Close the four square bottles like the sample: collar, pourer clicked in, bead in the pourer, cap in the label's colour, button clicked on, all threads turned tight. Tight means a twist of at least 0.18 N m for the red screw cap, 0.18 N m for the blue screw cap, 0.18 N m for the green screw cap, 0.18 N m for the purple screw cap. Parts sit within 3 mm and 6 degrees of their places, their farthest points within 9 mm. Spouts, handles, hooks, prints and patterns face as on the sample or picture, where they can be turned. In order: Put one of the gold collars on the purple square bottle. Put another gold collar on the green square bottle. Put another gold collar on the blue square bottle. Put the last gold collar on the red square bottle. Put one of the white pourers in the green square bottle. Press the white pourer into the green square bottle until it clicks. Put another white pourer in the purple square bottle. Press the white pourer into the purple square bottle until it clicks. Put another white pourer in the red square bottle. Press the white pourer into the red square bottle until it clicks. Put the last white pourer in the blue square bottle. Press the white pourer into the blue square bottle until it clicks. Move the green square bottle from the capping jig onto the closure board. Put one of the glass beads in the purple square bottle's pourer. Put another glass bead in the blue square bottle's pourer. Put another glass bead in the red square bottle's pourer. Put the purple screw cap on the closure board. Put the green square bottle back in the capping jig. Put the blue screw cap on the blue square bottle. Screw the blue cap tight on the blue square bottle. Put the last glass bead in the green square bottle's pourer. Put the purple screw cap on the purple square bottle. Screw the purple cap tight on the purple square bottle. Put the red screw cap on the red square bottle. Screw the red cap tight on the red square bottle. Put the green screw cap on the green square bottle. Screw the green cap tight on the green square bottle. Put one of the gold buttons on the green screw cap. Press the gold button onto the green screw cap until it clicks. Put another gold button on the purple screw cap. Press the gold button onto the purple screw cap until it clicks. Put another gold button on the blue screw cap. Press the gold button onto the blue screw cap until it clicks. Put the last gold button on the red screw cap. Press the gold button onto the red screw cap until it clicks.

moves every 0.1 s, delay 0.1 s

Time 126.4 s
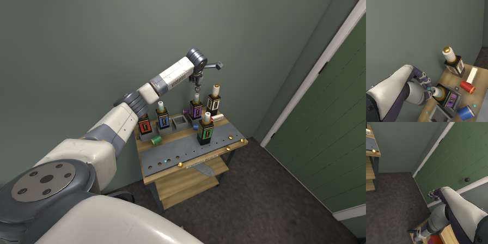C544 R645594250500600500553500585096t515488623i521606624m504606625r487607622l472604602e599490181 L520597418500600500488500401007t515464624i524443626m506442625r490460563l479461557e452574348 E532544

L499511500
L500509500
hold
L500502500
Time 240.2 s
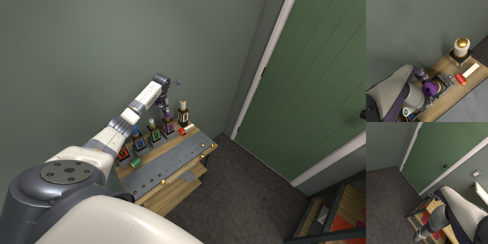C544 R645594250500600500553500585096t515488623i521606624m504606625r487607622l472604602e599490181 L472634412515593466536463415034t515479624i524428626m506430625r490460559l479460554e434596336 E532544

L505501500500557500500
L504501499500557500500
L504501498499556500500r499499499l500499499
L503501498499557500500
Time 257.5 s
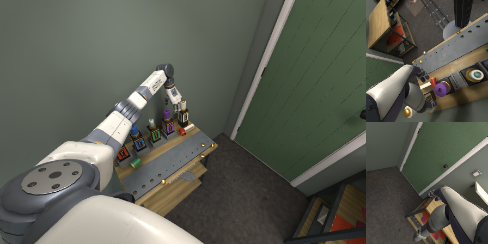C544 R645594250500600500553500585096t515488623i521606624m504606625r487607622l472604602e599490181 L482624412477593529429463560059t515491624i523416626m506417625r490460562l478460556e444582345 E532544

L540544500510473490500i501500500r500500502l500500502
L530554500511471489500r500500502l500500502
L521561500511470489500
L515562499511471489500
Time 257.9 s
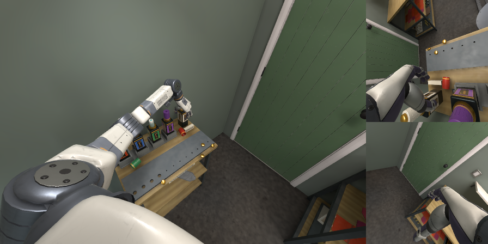C544 R645594250500600500553500585096t515488623i521606624m504606625r487607622l472604602e599490181 L497642412477592533408468523058t515490624i524416626m506417625r490460566l478460558e443595339 E532544

L510563499511473490500l500501501
L506561499510477492500
L503550500508483494500
L501537500505489496500l501500500
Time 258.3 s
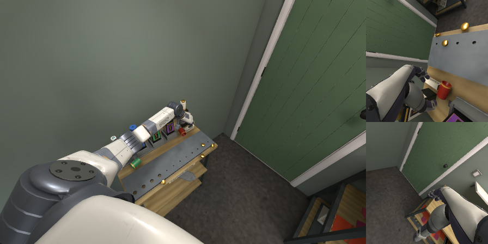C544 R645594250500600500553500585096t515488623i521606624m504606625r487607622l472604602e599490181 L501667412476590536403480484058t515490624i524416626m506417625r490460566l478461559e442609329 E532544

L500520500503494498500
L499509499
hold
hold
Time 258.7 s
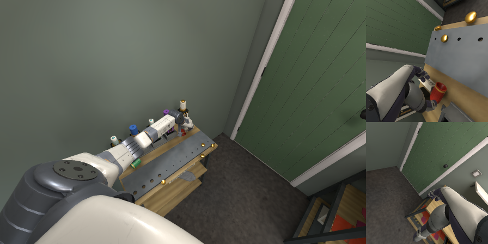C544 R645594250500600500553500585096t515488623i521606624m504606625r487607622l472604602e599490181 L501674412475589538404484476058t515490624i524416626m506417625r490460566l479461559e443614325 E532544

hold
L499510502
L498520504500499499500
L497524505
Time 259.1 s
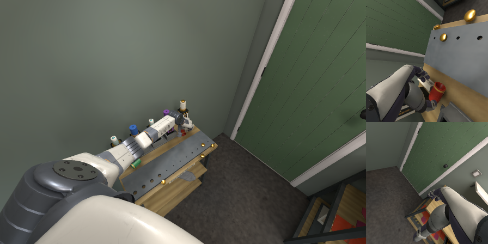C544 R645594250500600500553500585096t515488623i521606624m504606625r487607622l472604602e599490181 L501677412475589538404484476058t515490624i524416626m506417625r490460566l479461559e444614325 E532544

L497521505
L498515503
L499509502
L500504501
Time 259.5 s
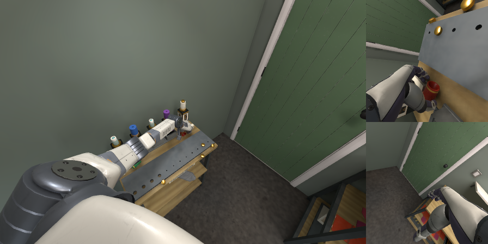C544 R645594250500600500553500585096t515488623i521606624m504606625r487607622l472604602e599490181 L500685414476589538404484475058t515490624i524416626m506417625r490460566l479461559e448614325 E532544

hold
hold
Lt500495500i500505500m501505500
hold
Lt500495500i500505500m500505500
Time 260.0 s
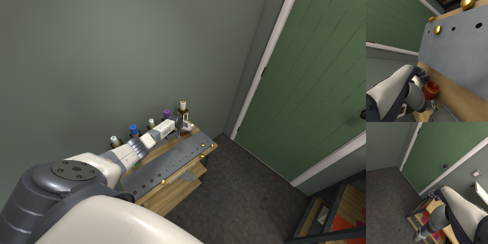C544 R645594250500600500553500585096t515488623i521606624m504606625r487607622l472604602e599490181 L500685414476589538404484475053t515488624i524419626m506419625r490460566l479461559e449614325 E532544

Lt500496500i500505500m500505500
Lt500496500i500505500m500505500
Lt500496500i500506500m500505500
Lt500496500i500506500m500505500
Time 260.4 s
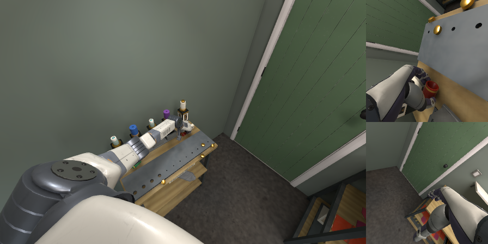C544 R645594250500600500553500585096t515488623i521606624m504606625r487607622l472604602e599490181 L500685414476589538404484475042t515483624i524425626m507425625r490460566l479461559e449614325 E532544

Lt500496500i500506500m500505500
Lt500501500i499500500m500505500
Lm500505500
Lm500505500
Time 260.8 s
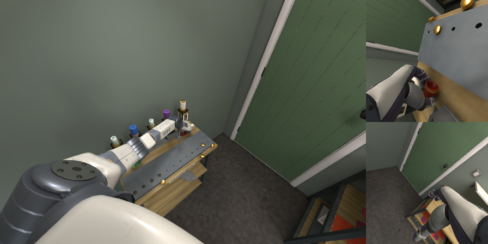C544 R645594250500600500553500585096t515488623i521606624m504606625r487607622l472604602e599490181 L500685414476589538404484475038t515482625i524428626m506432625r490460566l479461559e449614325 E532544

Lm500502500
Lt500490499i500505499m500503499r500500499
Lt501483497i500509498m500505497r500500497l500500497
Lt501486498i500507499m500505498
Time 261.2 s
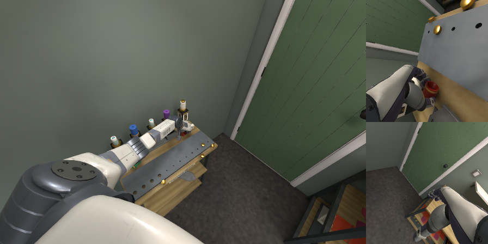C544 R645594250500600500553500585096t515488623i521606624m504606625r487607622l472604602e599490181 L500685414476589538404484475035t515482625i523429625m507434625r490460566l479461559e449614325 E532544

Lt501485497m499506497r500500497l501500497
Lt501485497i499507499m499507498r500500497l501499498
Lt501483496i499509498m499508497r500500497l501499498
Lr500500497l500500498
Lt502483497i499510498m500509497r500500497l500500498
L500494499t502482496l500500498
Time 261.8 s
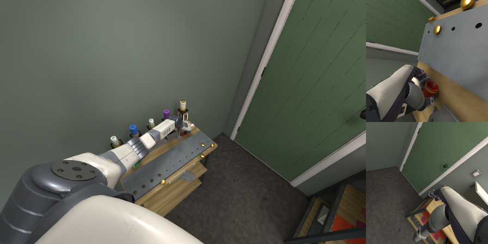C544 R645594250500600500553500585096t515488623i521606624m504606625r487607622l472604602e599490181 L500685414476589538404484475033t515480624i524430625m506434625r490460560l479460554e449614325 E532544

L500484499t502481496r500499498l500499498
L501471498502499502500r500499498
L502459495505498505500t502480496l500499499
L501450491508497508500i499510498m499509497r499499499l500499499
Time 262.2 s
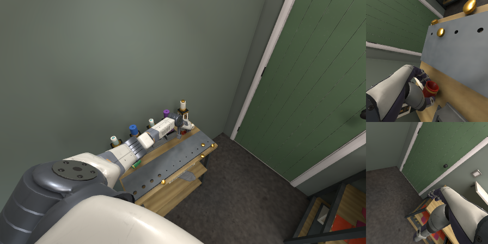C544 R645594250500600500553500585096t515488623i521606624m504606625r487607622l472604602e599490181 L500679414475589538405484475033t515480624i524430626m506434625r490459558l479459552e445614325 E532544

L499446488509496510500t503478495i499511497m499510496
L495445485511496511500t503477495i498512497m499511496r500499499
L491446483512495512500r500498499
L486448480512495513500m500510496
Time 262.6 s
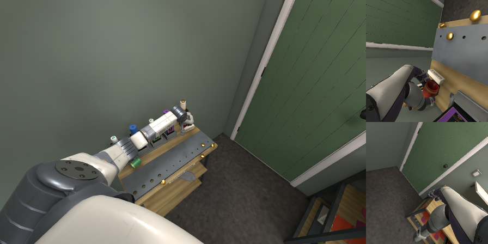C544 R645594250500600500553500585096t515488623i521606624m504606625r487607622l472604602e599490181 L499657409462579548409475468033t515480624i524430625m506434625r490458557l478458551e437613324 E532544

L481450477513495514500
L475455475514494515500
L469459473515494515500
L464466471514494516500
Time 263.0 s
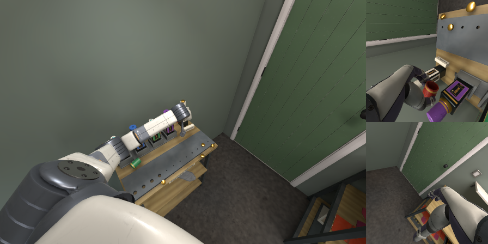C544 R645594250500600500553500585096t515488623i521606624m504606625r487607622l472604602e599490181 L491636400445560558417466455032t515480625i523430625m506435625r490457556l478458551e428611323 E532544

L460471470514494516500
L457476469515493516500
L454482469515493517500
L452488470515494517500
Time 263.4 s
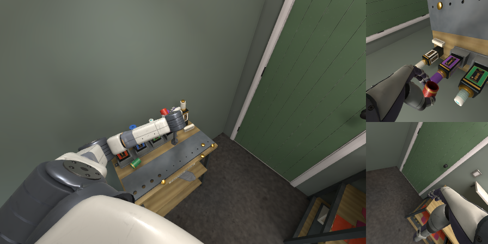C544 R645594250500600500553500585096t515488623i521606624m504606625r487607622l472604602e599490181 L474622388429533563429461441032t515480625i523430625m506435625r490457556l478458551e416607319 E532544

L449492470515494517500
L448497471515494516500
L447501472514494515500
L446505473514494515500e468470487
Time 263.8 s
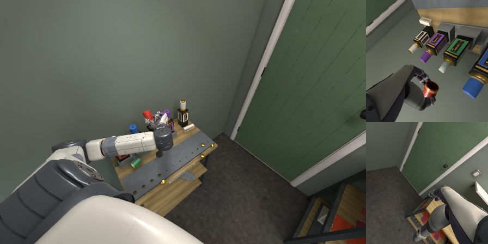C544 R645594250500600500553500585096t515488623i521606624m504606625r487607622l472604602e599490181 L454616376420503560443462427032t515480625i523430625m506435625r490457556l478458551e400600313 E532544

L445508475514494515500
L444511477513494514500
L444515479512494513500
L448519483510495511500
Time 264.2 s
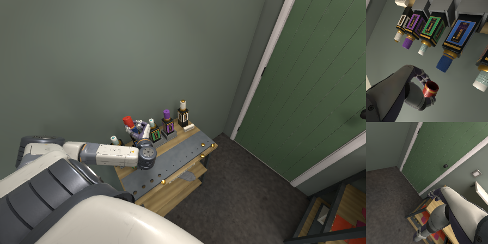C544 R645594250500600500553500585096t515488623i521606624m504606625r487607622l472604602e599490180 L431618365418475552456467416033t515480625i523430625m506435625r490457556l478458551e388587308 E532544

L453522489509496509500
L464521496507497507500
L477518501504498504500
L488512503502498502500
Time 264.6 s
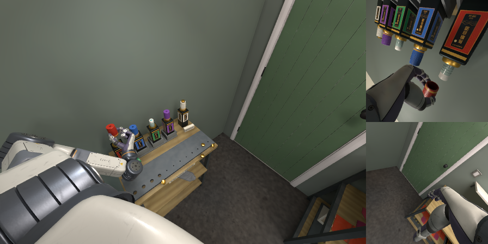C544 R645594250500600500553500585096t515488623i521606624m504606625r487607622l472604602e599490181 L412625359421457543465474410033t515480625i523430625m506435625r490457556l478458551e384583305 E532544

L495505502
hold
L500500500
hold
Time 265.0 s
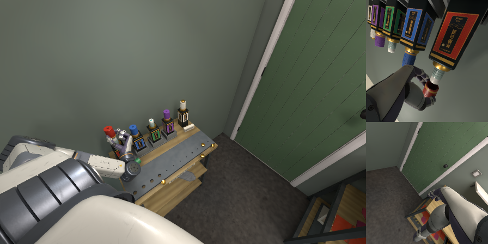C544 R645594250500600500553500585096t515488623i521606624m504606625r487607622l472604602e599490181 L408628360421455541467475409033t515480625i523430625m506435625r490457556l478458551e384585304 E532544

hold
L500503500501502501500
L501505500502503501500t501477494m500509497
L500507499502503501500
L500508499
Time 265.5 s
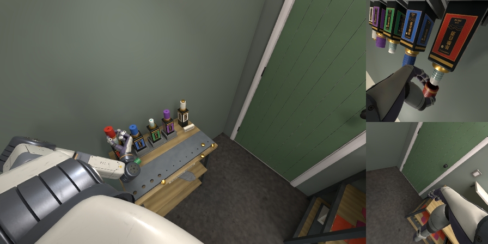C544 R645594250500600500553500585096t515488623i521606624m504606625r487607622l472604602e599490181 L409630360422454542465476409033t515480625i523430625m506435625r490457556l478458551e384586303 E532544

L500508500
L500507500
L500509500
L500513500
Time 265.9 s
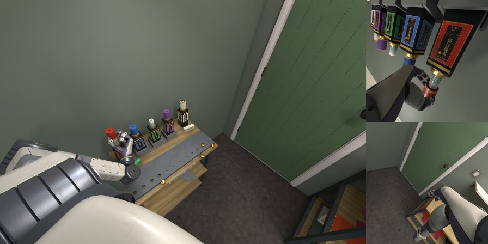C544 R645594250500600500553500585096t515488623i521606624m504606625r487607622l472604602e599490181 L409633360423453543464477410032t514480624i523430625m507434625r490457556l478458551e385588302 E532544

L500515500
L500514500
L500513500
L500510500
